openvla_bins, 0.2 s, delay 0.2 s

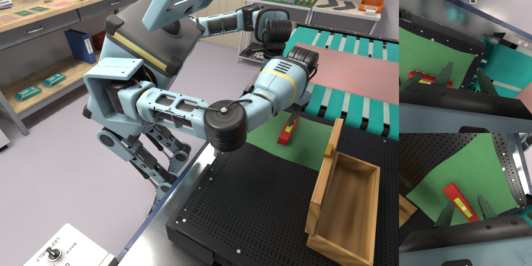R 288 -53 799, 0 72 69, -62 -55 57, 56. L 255 -182 900, 0 72 69, 39 -64 66, 56. Base. Camera 594, 1 -72 -69

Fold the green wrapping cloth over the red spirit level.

108 129 126 127 159 158 129 131 138 140 128 135 136 130 128 128 128
